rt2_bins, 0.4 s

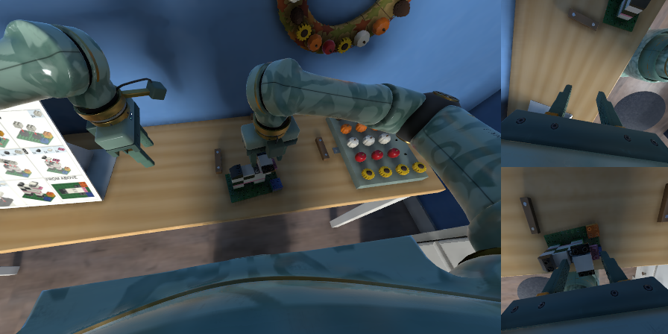R 397 -80 130, 0 0 -100, 14 -99 0, 59. L 420 195 181, 0 0 -100, -99 -16 0, 47. Base. Camera 166 -8 528, 47 -6 -88, -13 -99 0

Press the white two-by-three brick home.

0 129 123 111 128 128 128 119 128 128 128 128 128 128 146 128 128 128
